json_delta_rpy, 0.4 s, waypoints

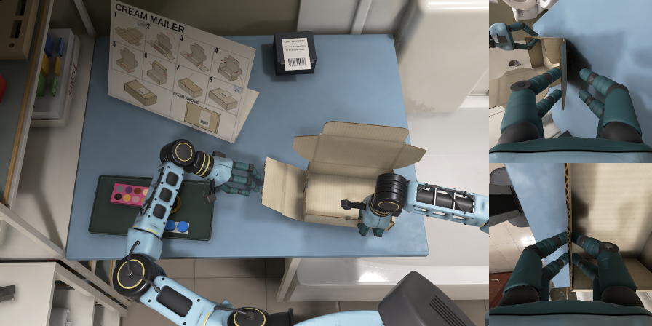R 397 -63 906, -1 0 -100, 100 -8 -1, 0, tips 19 -6 129, 19 6 130, -19 7 130, -19 -6 130. L 475 250 952, -7 -81 -59, 4 59 -81, 25, tips 18 20 131, 19 -21 131, -19 -21 131, -19 21 131. Base. Camera -14 242 2159, 41 2 -91, 5 -100 0

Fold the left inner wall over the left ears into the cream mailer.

{"right": {"position": {"x": -0.2, "y": -0.8, "z": -2.4}, "rotation": {"roll": 0.0, "pitch": 0.5, "yaw": -0.2}, "thumb": {"thumb_x": 0.0, "thumb_y": 19.9, "thumb_z": -11.9}, "index": {"index_x": 0.0, "index_y": -31.2, "index_z": -21.4}, "middle": {"middle_x": 0.0, "middle_y": -27.8, "middle_z": -18.7}, "ring": {"ring_x": 0.0, "ring_y": 30.5, "ring_z": -21.8}}, "left": {"position": {"x": 16.3, "y": -5.6, "z": -34.1}, "rotation": {"roll": -8.9, "pitch": 0.6, "yaw": 0.7}, "grip": 0.09, "thumb": {"thumb_x": 0.0, "thumb_y": -8.3, "thumb_z": 0.0}, "index": {"index_x": 0.0, "index_y": 8.0, "index_z": 0.0}, "middle": {"middle_x": 0.0, "middle_y": 8.0, "middle_z": 0.0}, "ring": {"ring_x": 0.0, "ring_y": -6.5, "ring_z": 0.0}}, "base": {"forward": -0.4, "left": -0.3, "turn_left": 0.0}}
